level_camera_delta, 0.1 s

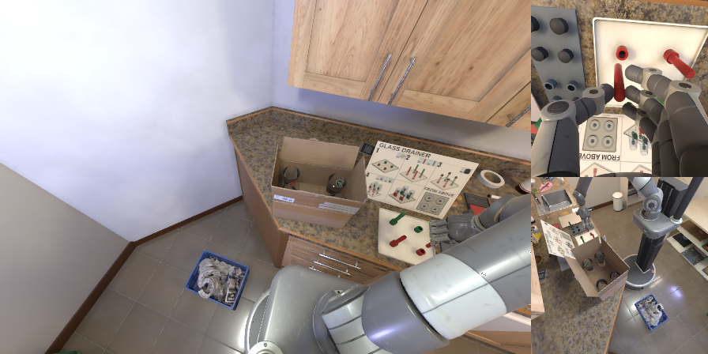R 701 783 276, 5 99 10, -95 1 32, 13, tips 0 -19 175, 30 16 178, 0 17 178, -30 16 178. Base. Camera 1849, 0 80 59, 100 0 0

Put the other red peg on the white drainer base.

R500501500500500501487t500501500i500500500m500497499r500500500 B500500500
